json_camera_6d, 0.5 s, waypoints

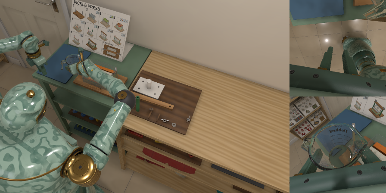R -389 -176 1300, -54 -19 82, 81 -40 44, 85. L -546 -135 1245, -3 60 80, 74 55 -38, 25. Base. Camera 1123, 2 -59 -81
{"right": {"position": [-0.389, -0.176, 1.300], "rotation": [-0.238, -0.898, -0.369, 0.805, -0.395, 0.442], "gripper": 0.085}, "left": {"position": [-0.546, -0.135, 1.245], "rotation": [0.674, -0.582, 0.456, 0.738, 0.554, -0.385], "gripper": 0.025}, "base": [0.000, 0.000, 0.000]}

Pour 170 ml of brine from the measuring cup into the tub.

{"right": {"position": [-0.389, -0.176, 1.299], "rotation": [-0.237, -0.898, -0.371, 0.805, -0.395, 0.442], "gripper": 0.075}, "left": {"position": [-0.546, -0.135, 1.245], "rotation": [0.674, -0.582, 0.456, 0.738, 0.554, -0.385], "gripper": 0.025}, "base": [0.000, 0.000, 0.000]}
